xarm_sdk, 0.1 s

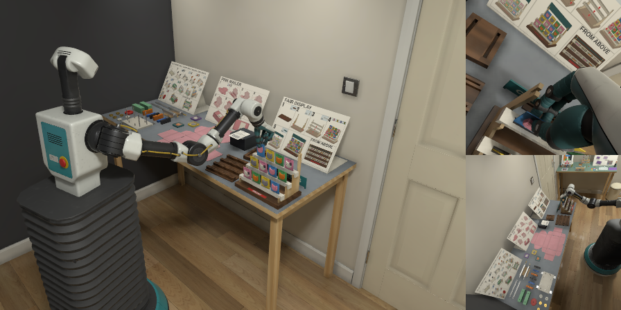R 629 -476 990, -10 4 -99, 96 -25 -11, 0, tips 15 41 124, 24 53 125, 6 54 125, -10 43 56, -22 42 51. Base. Camera -826 -1214 1798, 75 46 -47, 52 -85 0
arm.set_servo_cartesian([628.6, -475.8, 990.3, -173.7, -0.6, 75.3])
arm.set_gripper_position(0)
arm.move_thumb(15.4, 41.3, 124.1)
arm.move_index(24.0, 53.5, 125.1)
arm.move_middle(6.4, 53.6, 124.8)
arm.move_ring(-9.9, 42.9, 56.1)
arm.move_little(-21.9, 41.8, 50.7)
base.move(0.0, 0.0, 0.0)

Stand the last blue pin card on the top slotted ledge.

arm.set_servo_cartesian([627.9, -479.9, 987.2, -173.9, -3.9, 75.3])
arm.move_thumb(17.2, 50.5, 121.0)
arm.move_index(22.7, 48.5, 123.2)
arm.move_middle(6.0, 49.1, 122.7)
arm.move_ring(-10.0, 43.1, 56.0)
arm.move_little(-21.3, 41.4, 51.0)
base.move(-0.1, -0.1, 0.0)
